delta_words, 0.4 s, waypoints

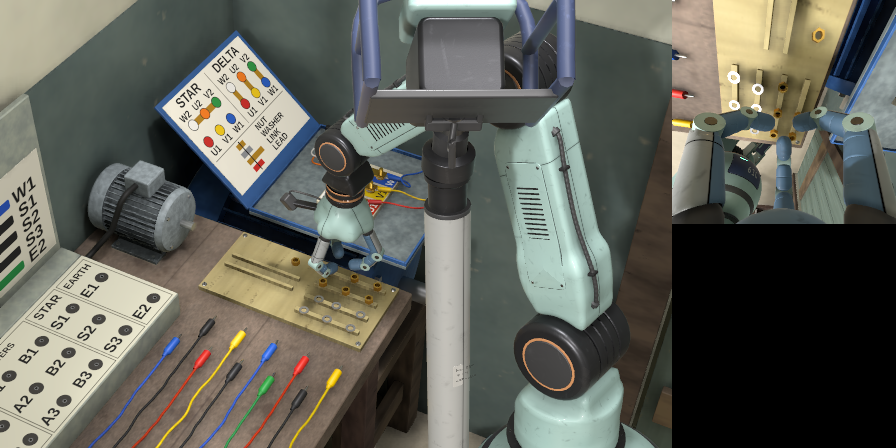R 28 1273 1294, -2 100 1, 72 0 70, 23, tips 0 -20 132, 17 10 132, -17 10 133. Base. Camera 1344, 1 67 74, 100 -2 0

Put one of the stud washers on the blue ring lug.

R left 6 down 21 near 41 cw 8 open 1i500500500m499500499
